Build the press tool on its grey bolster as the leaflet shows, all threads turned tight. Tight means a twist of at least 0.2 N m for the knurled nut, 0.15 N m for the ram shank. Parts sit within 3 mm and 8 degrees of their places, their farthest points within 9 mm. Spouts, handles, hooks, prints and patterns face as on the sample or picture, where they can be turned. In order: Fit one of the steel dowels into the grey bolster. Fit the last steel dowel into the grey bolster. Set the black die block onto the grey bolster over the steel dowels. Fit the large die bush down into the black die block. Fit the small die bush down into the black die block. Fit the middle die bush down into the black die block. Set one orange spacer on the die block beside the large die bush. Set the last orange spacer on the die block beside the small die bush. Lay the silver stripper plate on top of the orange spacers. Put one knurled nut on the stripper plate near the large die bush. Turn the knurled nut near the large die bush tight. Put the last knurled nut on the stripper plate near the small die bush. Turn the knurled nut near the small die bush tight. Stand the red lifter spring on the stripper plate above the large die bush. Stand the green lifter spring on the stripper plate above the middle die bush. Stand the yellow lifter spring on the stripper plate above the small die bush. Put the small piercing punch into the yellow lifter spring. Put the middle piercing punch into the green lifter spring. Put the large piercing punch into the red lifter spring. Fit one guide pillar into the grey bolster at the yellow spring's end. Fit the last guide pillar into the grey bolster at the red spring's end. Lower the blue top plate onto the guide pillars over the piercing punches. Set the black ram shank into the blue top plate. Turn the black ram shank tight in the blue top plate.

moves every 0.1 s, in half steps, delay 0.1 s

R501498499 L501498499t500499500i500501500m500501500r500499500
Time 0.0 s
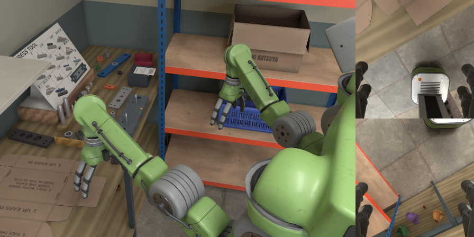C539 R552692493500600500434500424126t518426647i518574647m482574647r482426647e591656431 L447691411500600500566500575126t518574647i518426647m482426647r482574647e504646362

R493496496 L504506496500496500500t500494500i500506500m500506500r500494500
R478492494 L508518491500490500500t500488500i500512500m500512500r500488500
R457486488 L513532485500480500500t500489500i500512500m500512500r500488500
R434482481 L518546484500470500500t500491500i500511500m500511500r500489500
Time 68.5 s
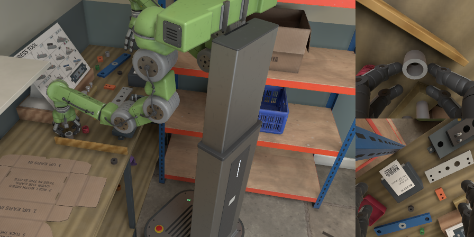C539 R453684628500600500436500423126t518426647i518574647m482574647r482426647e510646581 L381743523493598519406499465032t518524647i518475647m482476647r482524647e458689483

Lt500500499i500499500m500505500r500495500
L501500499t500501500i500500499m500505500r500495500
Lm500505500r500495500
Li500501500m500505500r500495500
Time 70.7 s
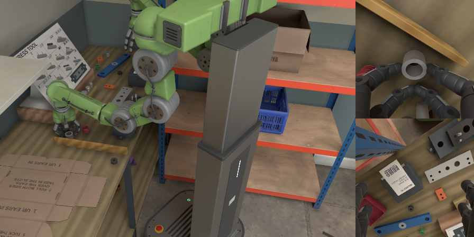C539 R453684628500600500436500423126t518426647i518574647m482574647r482426647e510646581 L381743523492598519406499465028t518521646i518477646m482495646r482505646e458689483

L506486503501502499500
L512474508500504500500
L529464525500508500500
L549460538499514499500
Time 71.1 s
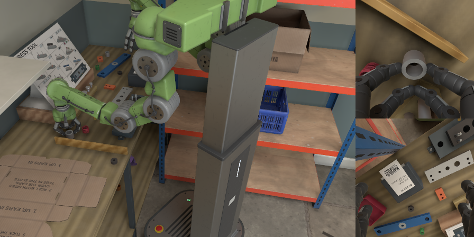C539 R453684627500600500436500423126t518426647i518574647m482574647r482426647e510646581 L382740524493598519406500467028t518521647i518477646m482495646r482505646e458689483

L565454553499518499500
L580454561500522500500
L588460564500524500500
L591468561500526500500
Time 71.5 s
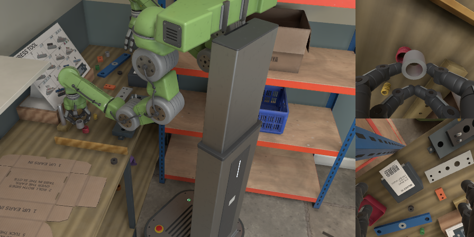C539 R453684628500600500436500423126t518426647i518574647m482574647r482426647e510646581 L397730536495598519402499481028t518521647i518477646m482495646r482505646e465687485

L594476558500526500500
L599480555499528499500
L603480548500528497500
L605480543501528499500
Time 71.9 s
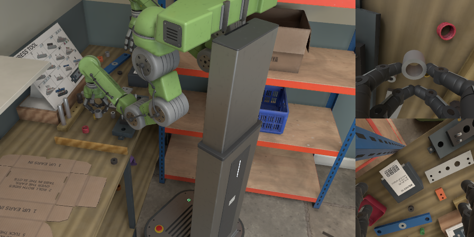C539 R453684628500600500436500423126t518426647i518574647m482574647r482426647e510646581 L415726547498598519400499498028t518521647i518477646m482495646r482505646e471687485

L606480539501528499500
L606484533501528499500
L593502524501524499500e522500488
L573522516501520499500e518508487
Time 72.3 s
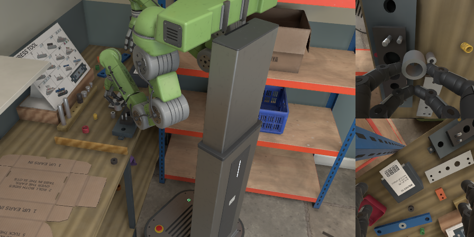C539 R454684628500600500436500423126t518426647i518574647m482574647r482426647e510646581 L438722556502598519402499518028t518521647i518477646m482495646r482505646e477686484

L541534509e511512488
L514536502501504499500
L503522500
L500508497
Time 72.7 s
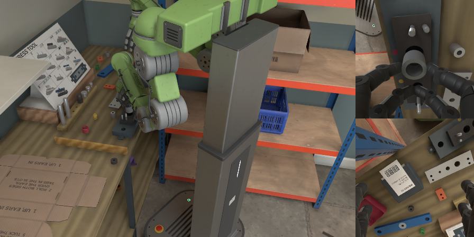C539 R454684628500600500436500423126t518426647i518574647m482574647r482426647e509647581 L448729559505598519404499528028t518521647i518477646m482495646r482505646e481689481

hold
L501498499
hold
hold
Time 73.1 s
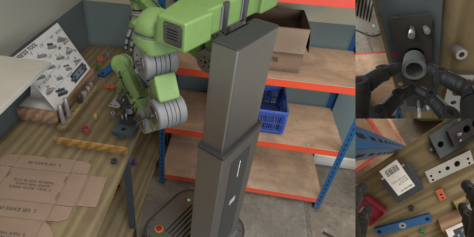C539 R454684628500600500436500423126t518426647i518574647m482574647r482426647e509647581 L448730559505598520404499528028t518521647i518477646m482495646r482505646e481689481

hold
hold
hold
L500498497
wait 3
L501502499501500501500t500484494i500522492m500524487r500476487
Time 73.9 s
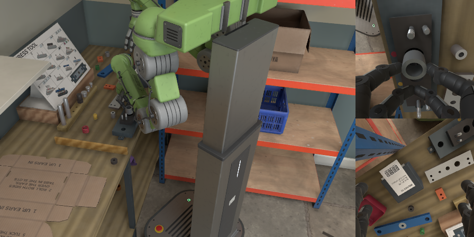C539 R454684628500600500436500423126t518426647i518574647m482574647r482426647e509647581 L448730559505598520404499527028t518521647i518477646m482495646r482505646e481689481

L501506499500500503500t500483493i500524491m500526486r500475486
L503506497500500503500t500482492i500525490m500526485r500474485
L501504499m500526485
L500504497i500526490
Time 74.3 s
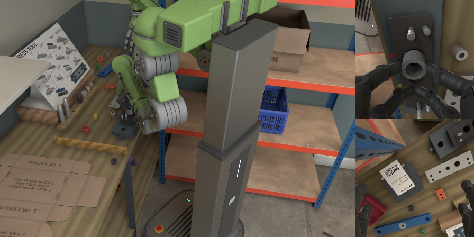C539 R453684628500600500436500423126t518426647i518574647m482574647r482426647e509647581 L448731559503598520404498528027t518520646i518477646m482495646r482505646e481689480

L500504497
L501506499t500483493
L501506499
hold
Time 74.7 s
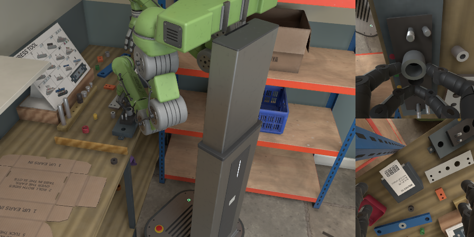C539 R454684628500600500436500423126t518426647i518574647m482574647r482426647e509647581 L448732559503598520404497528027t518520646i518477646m482495646r482505646e481690480

hold
L501504499t500480491i500530487m500530481r500470481
L501506499t500477490i500534485m500533478r500467478
L501508496i500535484m500534477r500466477
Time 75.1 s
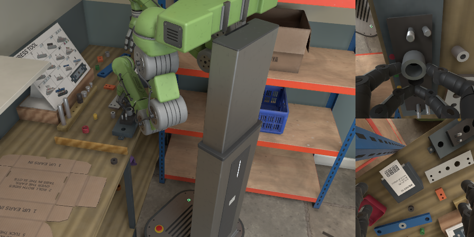C539 R454684628500600500436500423126t518426647i518574647m482574647r482426647e509647581 L448732559503598520404497528027t518520646i518477646m482495646r482505646e481690480

L501510496
hold
hold
L500502497t500479491i500531487m500531480r500469480
L501498499t500484494i500524491m500525486r500475486
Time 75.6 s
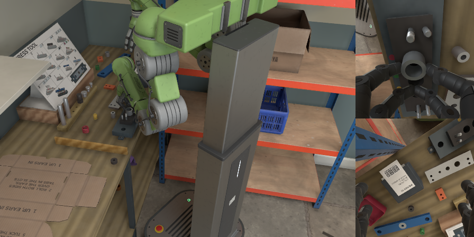C539 R454684628500600500436500423126t518426647i518574647m482574647r482426647e509647581 L448733559503598520404497528027t518520646i518477646m482495646r482505646e481690480

L501498499t500488496i500519494m500520490r500480490
Lt500490497i500516496m500517492r500483492
Lt500492497i500513496m500515493r500485493
Lt500493498i500512497m500513494r500487494
Lt500503500i500498500m500512494
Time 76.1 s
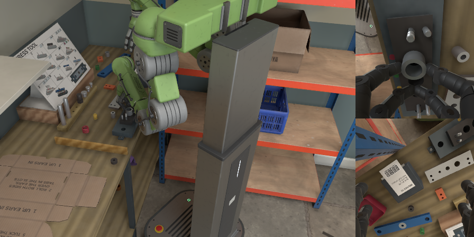C539 R454684628500600500436500423126t518426647i518574647m482574647r482426647e509647581 L448732559503598520404498527029t518521646i518476646m482495647r482506647e481690480

Lt500502499
Lt500502499r500487494
Lt500502499i500498499
Lt500504500i500498500
Lt500505501i500497500
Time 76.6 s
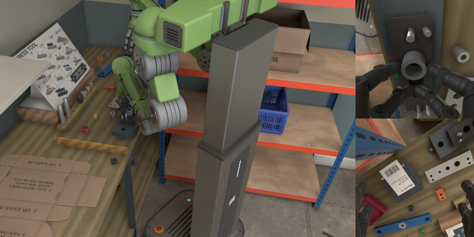C539 R453684628500600500436500423126t518426647i518574647m482574647r482426647e509647581 L448733559503598520404498527034t518524645i518473646m482495647r482506647e481690480

Lt500504501
Lt500503501
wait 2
L501490499
L501480499
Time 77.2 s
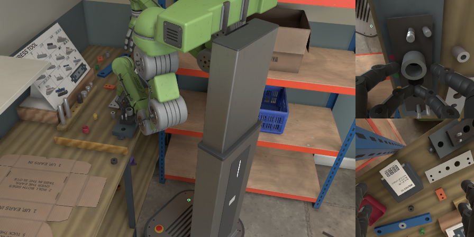C539 R454684628500600500436500423126t518426647i518574647m482574647r482426647e509647581 L448732559503598520404498528042t518529647i518471646m482495647r482506647e481690480

L501476499
L501478499
L501486499
hold
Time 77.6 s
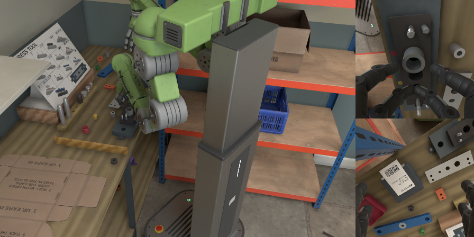C539 R454684628500600500436500423126t518426647i518574647m482574647r482426647e509647581 L448728559503598520404498527042t518529647i518471646m482495647r482506647e481689481

hold
Lt500497500i500502501m500501500r500498500
L501500499497500500500t500495500i500504501r500499500
L501500499494500500500t500495500
L503500500493500502500t500495500i500505500m500502499
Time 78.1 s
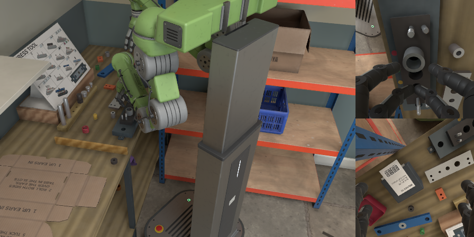C539 R454684628500600500436500423126t518426647i518574647m482574647r482426647e509647581 L448728559503598518404498528035t518525647i518474647m482493648r482507648e480688482

L503502500493500502500t500495500i500506500
L503502500490500502500t500495500i500506500
L501504499489500503500t500495500i500506500
L503502500489500503500t500495500i500506500
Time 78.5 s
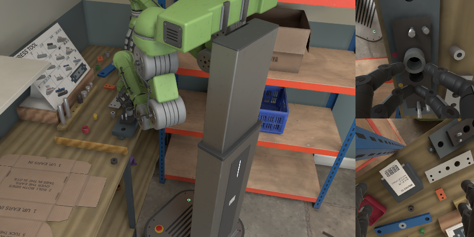C539 R454684628500600500436500423126t518426647i518574647m482574647r482426647e509647581 L448729559502599511404499528022t518519647i518480647m482493648r482507648e479686485

L501502501489500503500t500495500i500506500m500503499r500497499
L503502500489500500500t500495500i500506500
L503502500492500500500t500495500i500506500
L503500500493500502500t500495500i500506500
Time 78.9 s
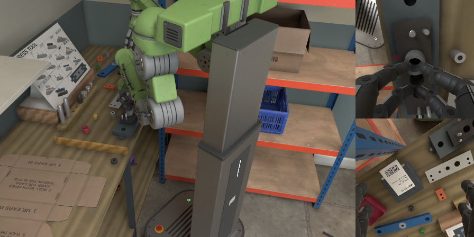C539 R454684628500600500436500423126t518426647i518574647m482574647r482426647e509647581 L448729559501600504404500528011t518513647i518486647m482493648r482507648e479685488

L501502499t500495500i500506500
L501502499497500500500t500495500i500506500
L501504499t500495500i500505499
L501506499t500496498i500507497m500509496r500491496
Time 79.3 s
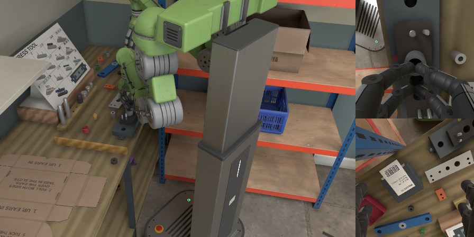C539 R454684628500600500436500423126t518426647i518574647m482574647r482426647e509647581 L448730559500600500404500528000t518507647i518493647m482493648r482507648e478684489

L501506499t500485492i500522488m500524487r500476487
Lt500476485i500536476m500537474r500463474
Lt500470479i500542465m500544463r500456463
Lt500469477i500543463m500545461r500455461
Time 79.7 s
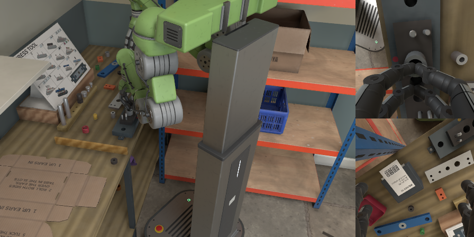C539 R454684628500600500436500423126t518426647i518574647m482574647r482426647e509647581 L448731559500600500404500528000t518505645i518496646m482495646r482504646e478685489

Lt500472480i500540468m500542466r500458466
Lt500470478i500543464m500545462r500456462
L500500497
L500506497
L500510497
L498514496499500499500
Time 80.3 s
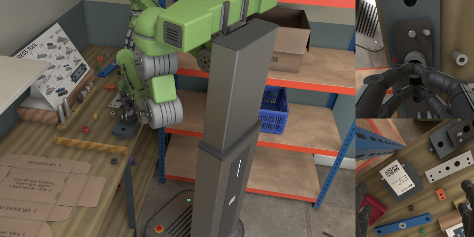C539 R454684628500600500436500423126t518426647i518574647m482574647r482426647e509646581 L448731559500600501404500528000t518504645i518495646m482495646r482504646e478685489

L500520494
L500522494
L500524494t501471480
hold
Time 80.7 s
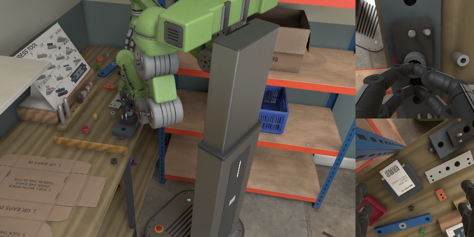C539 R454684628500600500436500423126t518426647i518574647m482574647r482426647e509647581 L448732559500600500404500528000t518503644i518495646m482495646r482504646e478685490

hold
hold
L498524493
L498532493
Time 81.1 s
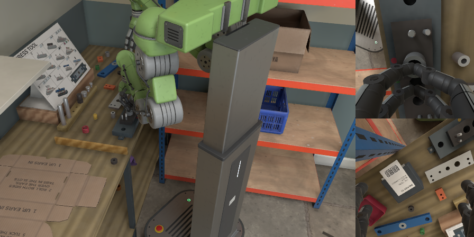C539 R454684628500600500436500423126t518426647i518574647m482574647r482426647e509647581 L448733559500600500404500528000t518503644i518495646m482495646r482504646e478685490

L500534492
L500532492
L500526492500500497500t500471480
hold
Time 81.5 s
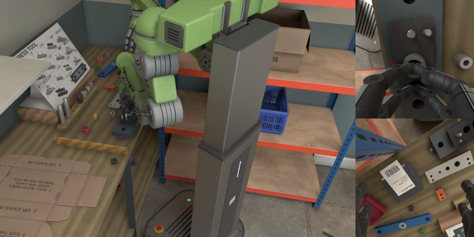C539 R454684627500600500436500423126t518426647i518574647m482574647r482426647e509647581 L448735559500600500404500528000t519503644i518495646m482495646r482504646e478686490

hold
hold
L498530490
L498534490
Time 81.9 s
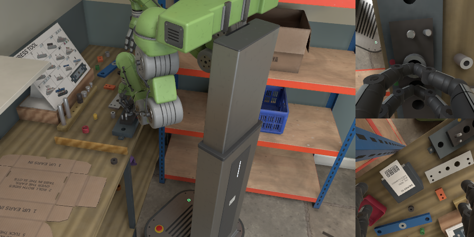C539 R454684627500600500436500423126t518426647i518574647m482574647r482426647e509647581 L448735559501600499404501527000t518503644i518495646m482495646r482504646e478686490

L498534490
hold
hold
L500524492
L501512493501500501500
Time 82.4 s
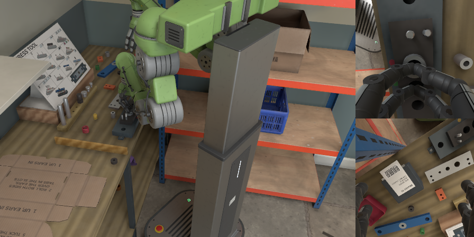C539 R454684627500600500436500423126t518426647i518574647m482574647r482426647e509647581 L448735559501600499404501527000t518503644i518495645m482495646r482504646e477686490

L503498494
L503484497
L504472498
L504470498501500501500t500473482i500540469m500542467r500459467
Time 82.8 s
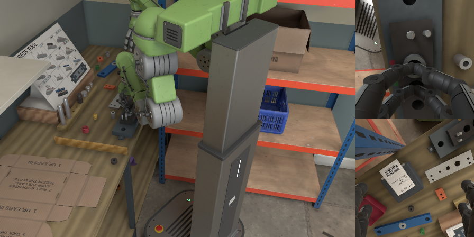C539 R453684628500600500436500423126t518426647i518574647m482574647r482426647e509646581 L448733559501600500404501527000t518504645i518495646m482495646r482504646e478685490

L503482497t500471479i500543464m500545462r500456462
L503494497
hold
hold
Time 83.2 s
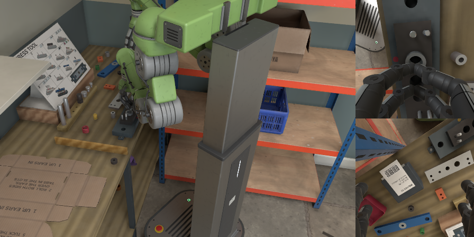C539 R454684628500600500436500423126t518426647i518574647m482574647r482426647e509646581 L448730559500600500404500527000t518504645i518495646m482495646r482504646e478684490

hold
Lt500476484i500537472m500539470r500462470
Lt500482489i500530481m500531479r500469479
Lt500489493i500521488m500522486r500478486
Lt500495497i500511494m500513493r500488493
Lt500502500i500501499m500503498r500497498
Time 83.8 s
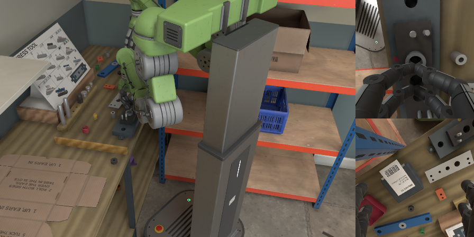C539 R454684628500600500436500423126t518426647i518574647m482574647r482426647e510646581 L448730559500600500404500527000t518505645i518495646m482495647r482505646e478684490

L500498500i500500499m500503498r500498498
L501490499m500503498
L501480499m500503498
L501476499t500494496i500509495m500511494r500489494
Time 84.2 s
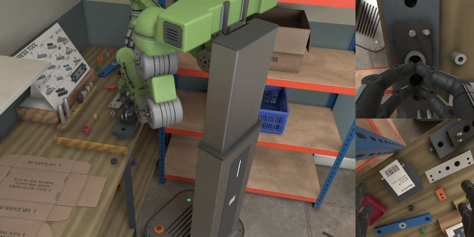C539 R453684628500600500436500423126t518426647i518574647m482574647r482426647e509646581 L448729559500600500404500527000t518508645i518494646m482494646r482507646e478683490

L501478499t500482489i500527483m500528481r500472481
L500486497t500503501i500498502m500497501r500502501
Lt500505502r500504502
Lt500505502i500496503m500496502
